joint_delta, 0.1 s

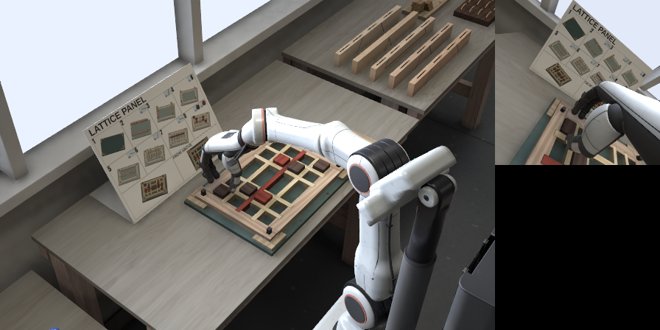R joints 18 3 113 12 34 -40, 618 -116 69, 1 0 -100, 100 -3 1, 49, tips 21 31 177, 34 101 178, 9 101 178, -14 58 93, -31 55 85. Torso joints 324. Base. Camera -268 870 1318, 47 -58 -67, -78 -62 0

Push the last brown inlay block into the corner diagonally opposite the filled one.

R506468534506503488501t500499500r500500500l500500500
